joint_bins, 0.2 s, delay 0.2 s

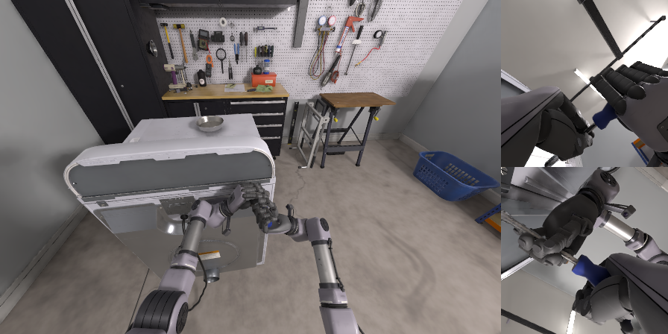R joints 32 1 72 130 -85 111, 571 -40 970, 5 25 97, -18 95 -24, 0, tips 26 54 113, 21 43 91, 5 38 67, -11 34 59, -24 27 73. L joints 49 -4 43 123 -78 -97, 646 -53 905, 18 -98 -3, -1 3 -100, 0, tips 15 -44 123, 21 -51 125, 5 -47 124, -11 -52 121, -29 -53 108. Torso joints 262. Base. Head 0 40. Camera 244 -2 1385, 77 0 -64, 0 -100 0

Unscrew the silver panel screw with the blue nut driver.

128 128 128 128 128 128 0 128 128 129 128 128 128 128 128 128 128 128 128 128 128 125 128 128 128 128 128 128 1 128 128 128 128 128 128 128 128 128 128 128 128 128 128 128 128 128 128 128 128 128
